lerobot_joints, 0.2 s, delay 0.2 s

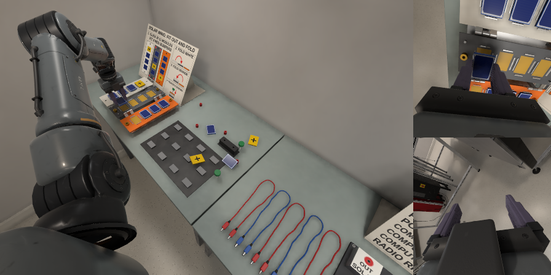R joints -55 56 -92 135 -72 -93 13, -416 -257 949, -78 -20 -59, 15 86 -49, 94. L joints 19 113 -96 60 -22 50 5, 6 872 874, 0 0 -100, 91 42 0, 39. Torso joints 336. Base. Head 72 52. Camera 184 72 1463, 20 59 -78, 95 -32 0
{"right_j1.pos": -54.6, "right_j2.pos": 56.0, "right_j3.pos": -92.0, "right_j4.pos": 135.3, "right_j5.pos": -72.1, "right_j6.pos": -93.2, "right_j7.pos": 12.6, "right_grip.pos": 100, "left_j1.pos": 18.9, "left_j2.pos": 113.1, "left_j3.pos": -96.0, "left_j4.pos": 60.0, "left_j5.pos": -21.5, "left_j6.pos": 50.5, "left_j7.pos": 5.2, "left_grip.pos": 41, "t1.pos": 335.9, "forward.pos": 0.0, "left.pos": 0.0, "turn_left.pos": 0.0, "pan.pos": 71.5, "tilt.pos": 51.7}

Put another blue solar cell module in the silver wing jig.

{"right_j1.pos": -54.7, "right_j2.pos": 56.0, "right_j3.pos": -92.0, "right_j4.pos": 135.3, "right_j5.pos": -72.1, "right_j6.pos": -93.2, "right_j7.pos": 12.5, "right_grip.pos": 100, "left_j1.pos": 21.4, "left_j2.pos": 109.4, "left_j3.pos": -99.2, "left_j4.pos": 57.3, "left_j5.pos": -20.0, "left_j6.pos": 49.5, "left_j7.pos": 6.0, "left_grip.pos": 31, "t1.pos": 335.9, "forward.pos": 0.0, "left.pos": 0.0, "turn_left.pos": 0.0, "pan.pos": 71.5, "tilt.pos": 51.7}
